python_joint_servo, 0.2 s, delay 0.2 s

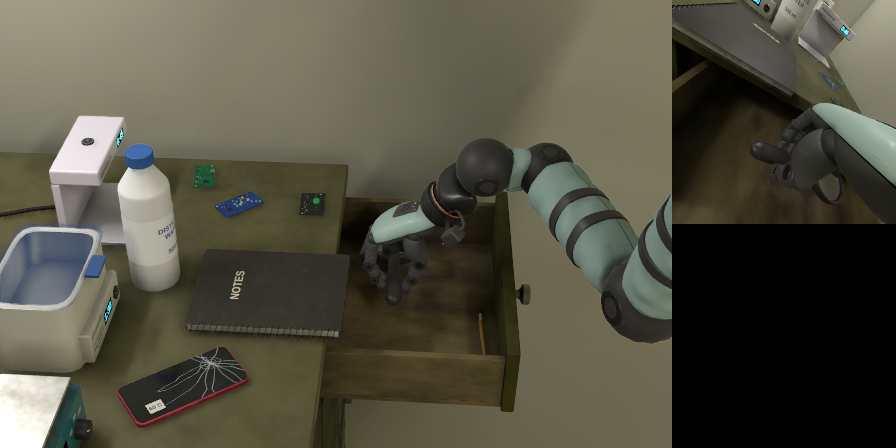R joints 67 16 87 -70 -59 21, 344 -363 809, 0 1 -100, 97 -25 0, 20, tips 16 29 123, 22 63 124, 5 66 125, -12 43 55, -28 40 51. Torso joints 298. Camera 321 820 1774, 7 -80 -59, -100 -8 -1
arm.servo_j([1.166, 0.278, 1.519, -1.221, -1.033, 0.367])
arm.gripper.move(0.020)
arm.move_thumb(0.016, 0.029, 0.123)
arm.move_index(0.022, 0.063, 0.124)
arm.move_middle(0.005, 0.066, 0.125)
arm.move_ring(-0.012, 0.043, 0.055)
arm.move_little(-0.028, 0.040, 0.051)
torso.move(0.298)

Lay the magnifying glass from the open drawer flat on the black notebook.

arm.servo_j([1.148, 0.243, 1.583, -1.165, -1.063, 0.396])
arm.gripper.move(0.005)
arm.move_thumb(0.016, 0.055, 0.113)
arm.move_index(0.021, 0.051, 0.121)
arm.move_middle(0.005, 0.050, 0.118)
arm.move_little(-0.028, 0.040, 0.052)
